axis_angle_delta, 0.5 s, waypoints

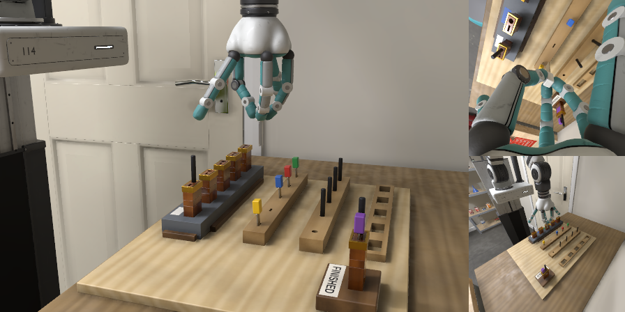R 522 93 212, 0 1 -100, 96 -27 0, 9, tips 0 -11 146, 103 -33 138, 8 11 147, -7 10 146, -103 -33 138. Base. Camera 853 -639 343, -44 86 -25, 89 46 -1

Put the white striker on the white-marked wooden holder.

position: -6.5 -5.9 4.5; rotation: 0.69 0.72 0.04 1.1; gripper: 0.0; thumb: 0.0 0.8 -0.4; index: -0.7 0.2 0.4; middle: -0.5 -0.8 -0.4; ring: 0.4 -0.5 -0.3; little: 0.7 0.2 0.4
